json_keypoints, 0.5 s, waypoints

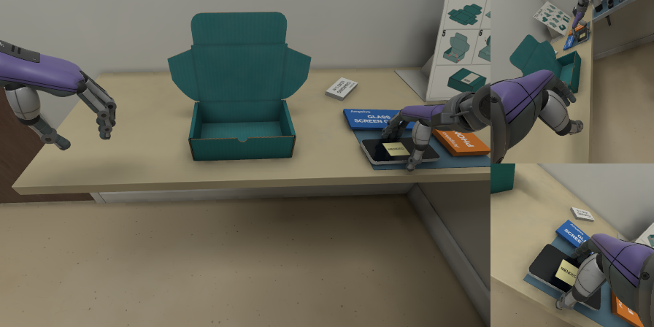R 592 -343 779, 0 0 -100, 100 6 0, 85, tips 15 -4 124, 21 97 126, 4 97 125, -13 98 122. L 480 240 913, 0 0 -100, -50 87 0, 39, tips 15 -20 124, 21 -74 125, 4 -74 125, -13 -75 121. Base. Head 0 47. Camera 208 0 1144, 68 0 -73, 0 -100 0
{"right": {"points": [592.0, -342.8, 898.5, 539.9, -346.4, 778.4, 645.0, -339.8, 778.7], "thumb": [15.0, -3.5, 124.0], "index": [20.9, 96.8, 125.6], "middle": [3.7, 96.8, 125.3], "ring": [-12.6, 97.5, 121.6]}, "left": {"points": [480.5, 240.2, 1032.7, 465.5, 266.2, 912.8, 495.2, 214.7, 912.7], "thumb": [14.9, -19.7, 123.8], "index": [20.8, -73.9, 125.5], "middle": [4.2, -74.4, 125.2], "ring": [-13.0, -75.0, 121.3]}, "base": [0.0, 0.0, 0.000], "head": [-0.003, 0.821]}

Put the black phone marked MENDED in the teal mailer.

{"right": {"points": [591.9, -342.6, 898.9, 555.6, -345.0, 778.7, 629.4, -340.4, 779.1], "thumb": [15.1, 9.4, 124.1], "index": [20.8, 87.3, 125.7], "middle": [3.7, 87.8, 125.4], "ring": [-12.6, 85.9, 121.6]}, "left": {"points": [480.5, 240.2, 1032.6, 465.5, 266.4, 912.7, 495.2, 214.7, 912.5], "thumb": [15.0, -19.5, 123.9], "middle": [4.2, -74.5, 125.1]}, "base": [0.0, 0.1, 0.000]}
